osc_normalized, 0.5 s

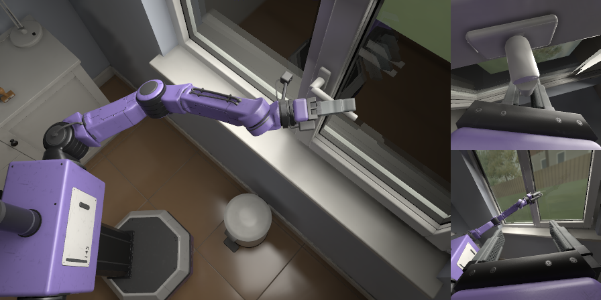R 472 -367 1466, 34 94 -6, 94 -34 -6, 94. L 826 216 1419, 99 0 15, -14 -37 92, 25. Camera 586 -151 2116, -6 36 -93, 100 -2 -7

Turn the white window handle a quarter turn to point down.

[0.010, -0.009, -0.009, 0.000, 0.000, 0.000, -1.00, -0.058, 0.042, -0.184, 0.402, 0.399, 0.023, 1.00]
